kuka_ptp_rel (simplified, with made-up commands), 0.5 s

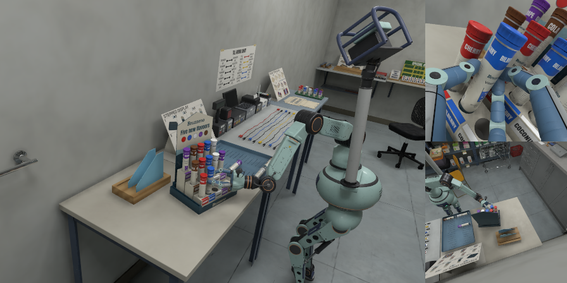R joints -63 62 80 -141 66 -116, 448 642 130, 89 46 -1, 46 -89 -1, 18, tips 0 -30 148, 8 7 147, -7 7 147. Torso joints 278. Base. Camera -80 1707 853, 41 -81 -41, -86 -49 11

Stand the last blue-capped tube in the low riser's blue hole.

PTP_REL {A1 0.28, A2 2.00, A3 -0.98, A4 -0.56, A5 0.68, A6 0.84}
GRIP(3.3)
